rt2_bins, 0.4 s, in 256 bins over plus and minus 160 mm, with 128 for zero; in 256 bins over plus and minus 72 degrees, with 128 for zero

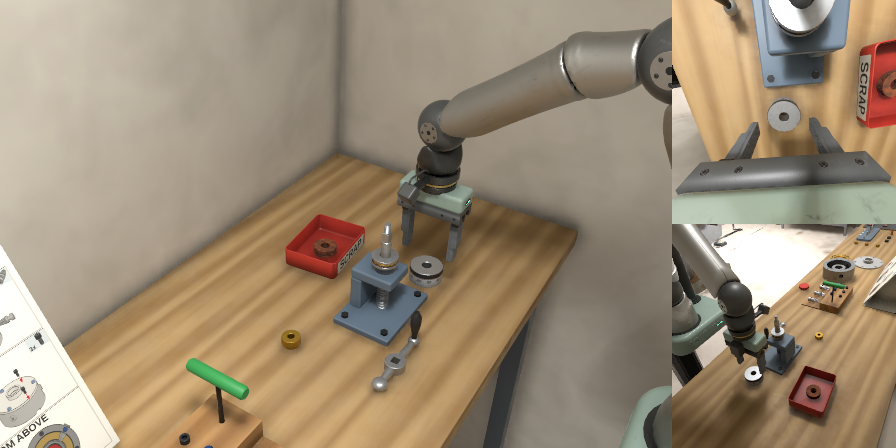R 518 -95 69, 0 0 -100, 100 1 0, 71. Camera 146 790 747, 44 -70 -56, -84 -55 2

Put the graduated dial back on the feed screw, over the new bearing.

0 128 128 99 128 128 128 90
